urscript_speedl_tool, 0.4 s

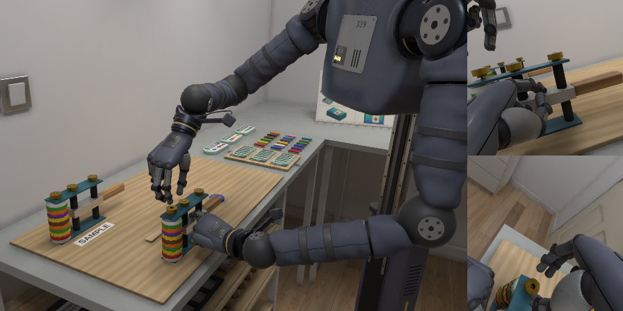R -119 396 805, -1 100 0, -51 0 -86, 30, tips 15 24 124, 24 69 126, 7 69 126, -10 40 66, -21 39 59. L -45 531 850, -23 73 65, 77 54 -33, 0, tips 33 -78 94, 29 -110 121, 6 -40 64, -10 -37 59, -22 -38 54. Camera 1423, 1 35 94, 100 -4 0

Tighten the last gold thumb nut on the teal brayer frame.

speedl(in_tool([0.001, 0.005, 0.018, 0.01, 0.00, -1.01]), a=5) # right
rq_move(175) # right
set_thumb([0.000, 0.000, 0.000]) # right
set_index([0.000, 0.000, 0.000]) # right
set_middle([0.000, 0.000, 0.000]) # right
set_ring([0.000, 0.000, 0.000]) # right
set_little([0.000, 0.000, 0.000]) # right
speedl(in_tool([0.000, 0.000, 0.000, 0.00, 0.00, 0.00]), a=5) # left
rq_move(255) # left
set_thumb([0.000, 0.000, 0.000]) # left
set_index([-0.002, -0.001, -0.002]) # left
set_middle([0.000, 0.000, 0.000]) # left
set_ring([0.000, 0.000, 0.000]) # left
set_little([0.000, 0.000, 0.000]) # left
